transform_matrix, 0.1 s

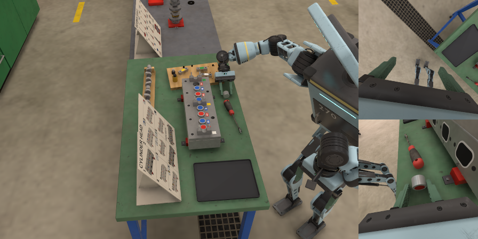R 239 -572 18, 39 70 -59, 87 -49 0, 42. L 550 212 338, 0 0 -100, 0 -100 0, 110. Base. Camera 1160 445 1229, -35 -59 -72, -84 54 -4
right matrix: 0.291 0.873 0.391 0.239 0.519 -0.487 0.702 -0.572 0.804 -0.001 -0.595 0.018; gripper: 0.042
left matrix: 1.000 0.000 0.000 0.550 0.000 -1.000 -0.001 0.212 0.000 0.001 -1.000 0.338; gripper: 0.110
base: 0.000 0.000 0.000

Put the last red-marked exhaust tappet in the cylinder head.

right gripper: 0.002
